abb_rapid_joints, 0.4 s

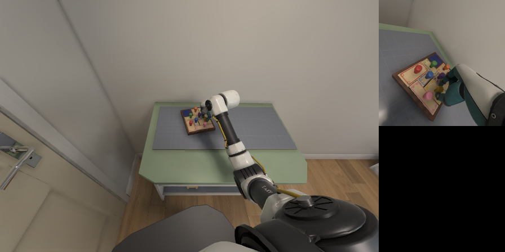R joints 26 21 96 26 -81 -7, 564 -334 63, 2 -1 -100, 99 17 1, 8, tips 14 30 125, 15 61 126, 6 45 64, -10 42 57, -22 41 52. Torso joints 306. Base. Camera 98 -35 622, 60 -26 -76, -38 -93 2
MoveAbsJ [26.5,21.2,96.3,26.1,-80.8,-6.6], vmax, fine, tool0;
g_MoveTo 7.8;
Set_thumb [14.5,30.2,124.6];
Set_index [15.5,61.1,126.3];
Set_middle [6.3,45.1,63.6];
Set_ring [-10.3,41.7,56.8];
Set_little [-21.6,40.8,51.6];
Set_torso [305.7];
Set_base [0.0,0.0,0.0];

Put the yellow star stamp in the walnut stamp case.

MoveAbsJ [28.1,22.3,99.2,27.0,-84.9,-5.0], vmax, fine, tool0;
g_MoveTo 33.5;
Set_thumb [14.6,14.0,124.5];
Set_index [15.0,79.9,125.0];
Set_middle [6.3,42.0,68.9];
Set_ring [-10.3,40.7,60.2];
Set_little [-21.5,39.8,54.6];
Set_base [-0.1,-0.1,0.0];
